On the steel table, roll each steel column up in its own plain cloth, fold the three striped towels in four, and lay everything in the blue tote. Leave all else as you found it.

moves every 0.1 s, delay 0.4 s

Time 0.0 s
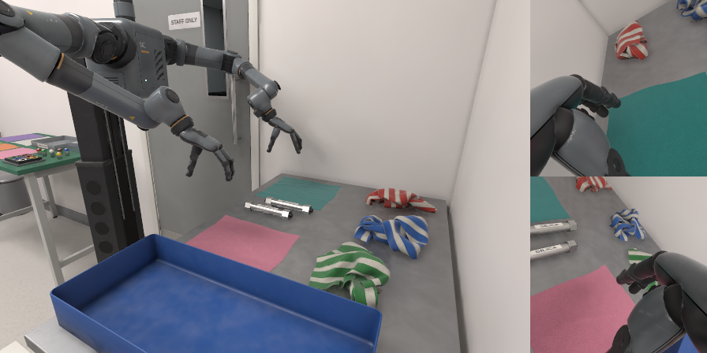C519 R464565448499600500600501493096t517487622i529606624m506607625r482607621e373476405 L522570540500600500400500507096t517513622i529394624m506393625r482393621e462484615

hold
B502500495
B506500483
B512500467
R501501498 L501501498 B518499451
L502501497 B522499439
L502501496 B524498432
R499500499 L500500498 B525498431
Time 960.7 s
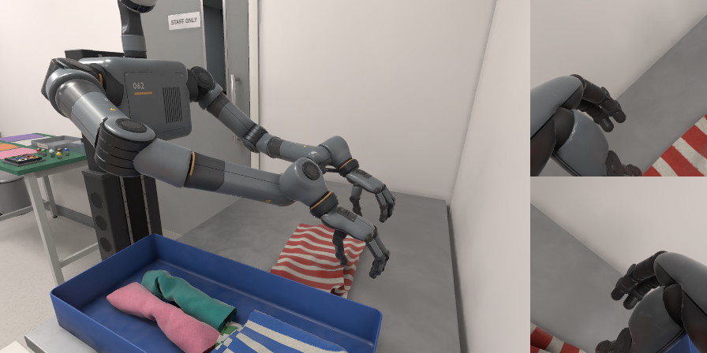C519 R554596385514599493587485453050t517514623i527580624m506580625r484580621e439531384 L580594443516598485427521564053t517488624i527419625m506419625r484418621e494556532

L496500514497512498500
L496502514498512499500t500501500i500499500r500499500
L495503513498513500500
L495504513497513500500t500501500i500499500m500499500r500499500
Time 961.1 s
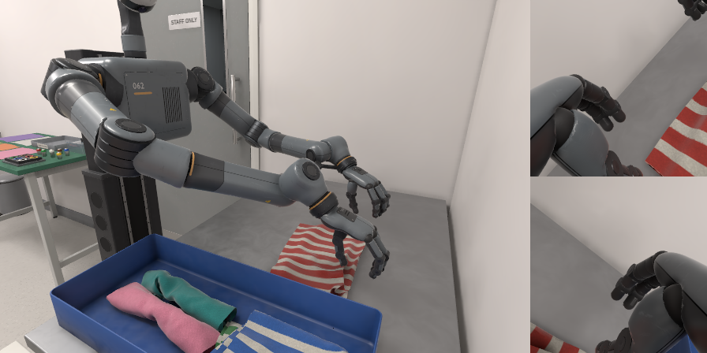C519 R554596385514599493587485453050t517514623i527580624m506580625r484580621e439531384 L578594450516596479441526577055t517489624i527418625m506417625r484417621e495553543

L495505513497512500500
L495506513497512500500t500501500i500499500
L495506512497512499500
L495507511497513499500t500501500r500499500
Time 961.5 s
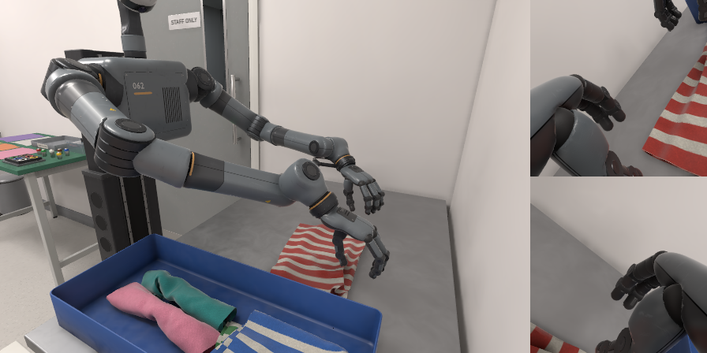C519 R554596385514599493587485453050t517514623i527580624m506580625r484580621e439531384 L576595455514595473457530585056t517490624i527417625m506417625r484417621e496548550

L494509510497513500500
L494509510497512500500i500499500m500499500
L493509510497512499500
L494508509497512499500
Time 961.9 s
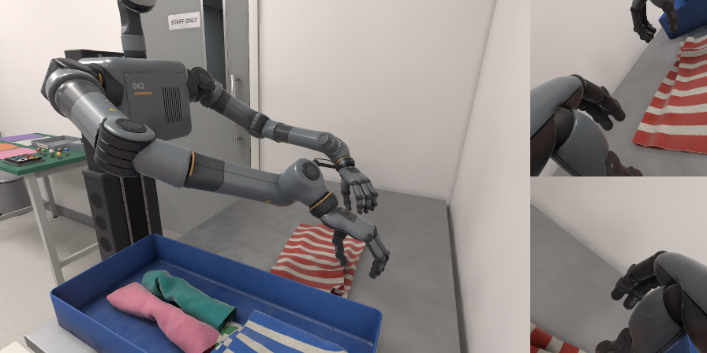C519 R554596385514599493587485453050t517514623i527580624m506580625r484580621e439531384 L574597461509594466474535590058t517490624i527416625m506416625r484416621e496547553

L496505505
L499502501500503500500
hold
hold
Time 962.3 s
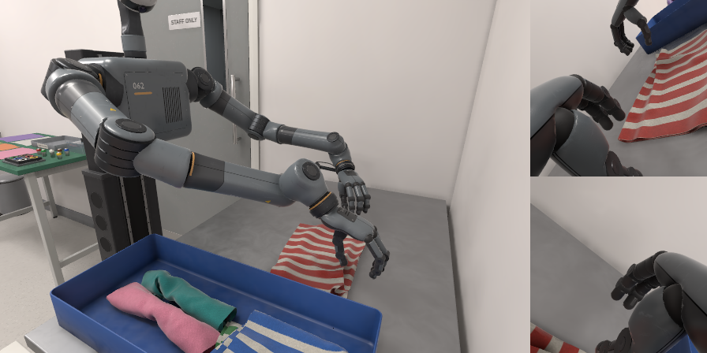C519 R554596385514599493587485453050t517514623i527580624m506580625r484580621e439531384 L570601466503592460493540591059t516491624i527415625m506415625r484415621e496549550

R499501500 L502498495503494501500t500499500i500501500m500501500r500501500
R498502501500500501500 L504495490505489502500t500498500i500502500m500502500r500502500e502494507
R497502502501500502500 L504495488505488502500t501495500i500503500
R497502502501500502500 L505495488505488501500t500498500m500502500r500502500
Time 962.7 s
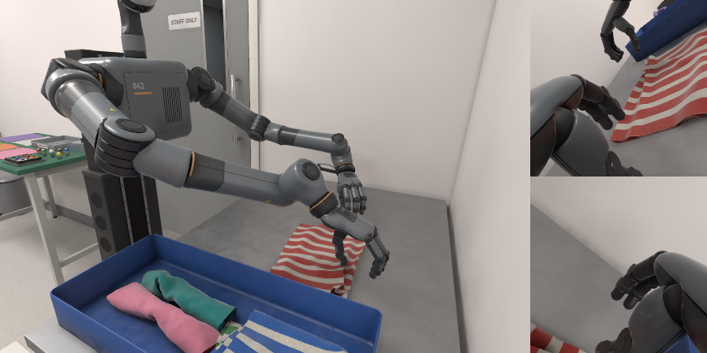C519 R554596385514599493587485453050t517514623i527580624m506580625r484580621e439531384 L570602466501591459498541591059t516491624i527415625m506415625r484415621e496549549

R498502502501500502500 L505496488505488501500t500496500i500503500m500502500
R498503501501500502500t500501500i500499500m500499500r500499500 L504496487505488501500t500490499i500506500m500504499r500502500
R498503501 L504497487505487501500t500498500i500501500m500501500r500502500
R498503501501500502500t500502500 L504497488505487501500t500493499i500505499m500504499r500503500
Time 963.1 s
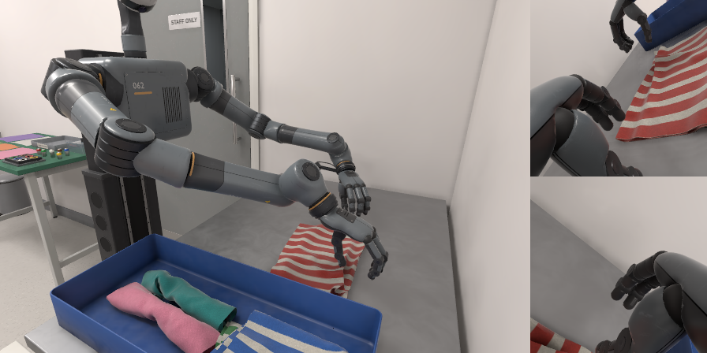C519 R553596385512599493587486453050t517514623i527580624m506580625r484580621e439531384 L571601463504593465485535592056t517489624i527417625m506417625r484417621e497547550

R498503502t500501500 L503498488505488501500t500504500i500499500m500501500
R498502502501500502500 L502498488505488501500t500502500i500501500m500502500r500502500
R497503502 L502499488505488502500
R498503501501500501500 L502499488505488502500i500501500m500502500r500502500
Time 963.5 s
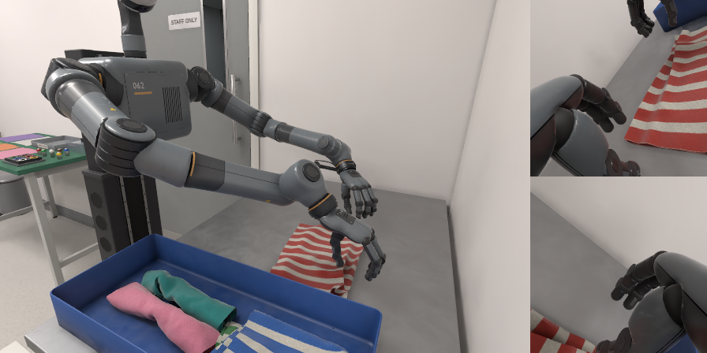C519 R552598386510599495588489453048t517514623i526579624m506579625r485579621e440531384 L574600457508596474465527590046t517482623i526421625m506420625r484419621e498545550

R498504501501500502500 L502500489504488502500t500496500i500502500m500501500
R498503502501500502500 L502501489503488502500t500499500m500502500r500502500
R498503502501500502500 L501502489503489502500t500496500i500502500
R498504502 L501502489503489503500t500500501r500502500
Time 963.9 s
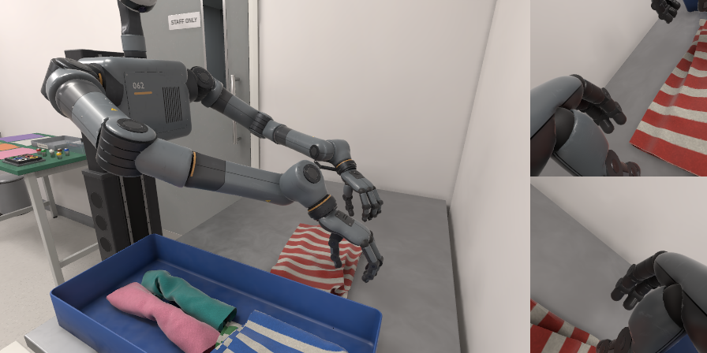C519 R552599386507600496588492453047t517515623i526579624m506579625r485579621e440531384 L575599453509598482451520585046t517484623i526422624m506421625r485421621e499546547

R499504501501500501500i500499500 L501503489503489503500t500497500i500502500r500501500
R498505501501500502500 L501504488503490503500t500501500i500499500r500501500
R498504501501500502500 L500506489503490503500i500501500m500501500r500501500
R498504501501500502500 L500506489503489503500t500501500m500502500r500502500
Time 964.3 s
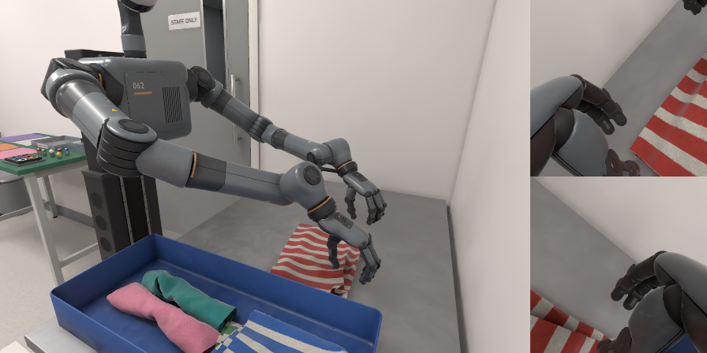C519 R550601387504600498588495453047t517515623i526579624m506579625r485579621e440531385 L576600448508599490435513575041t517481623i526424625m506424624r485423621e499550538

R499505501 L500506489503489503500t500495500i500502500m500501500
R499505501501500502500r500499500 L500506489503490502500t500498500m500502500
R498505502501500502500m500499500 L499507489503490502500t500495499i500503500r500501500
R498504502 L499508490503490503500t500501500i500501500
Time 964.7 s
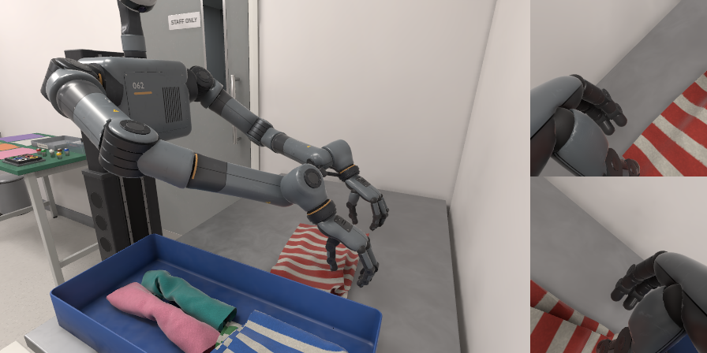C519 R550603388502600499588498453047t517515623i526578625m506579625r485579621e441532386 L576602443504600495423506564041t517482624i526425625m506424624r485424621e498551529

R499503501500500501500 L499504493502494502500
L499501498501498500500i500499500
hold
L500500501
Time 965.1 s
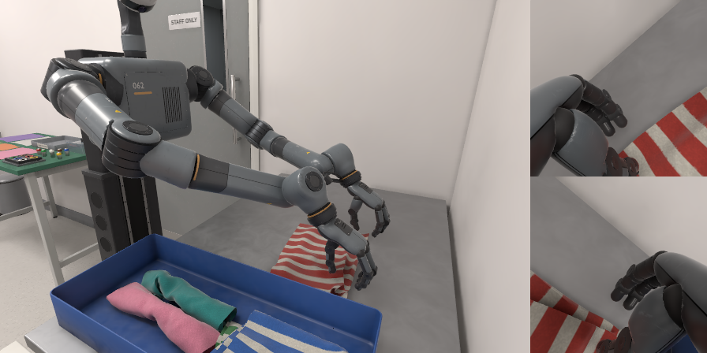C519 R549605388499600501588501453047t517515623i526578625m506578625r485578621e441532387 L576605439500600499414500551034t517478623i526427624m506426624r485426621e498551520

hold
hold
R499500499
hold
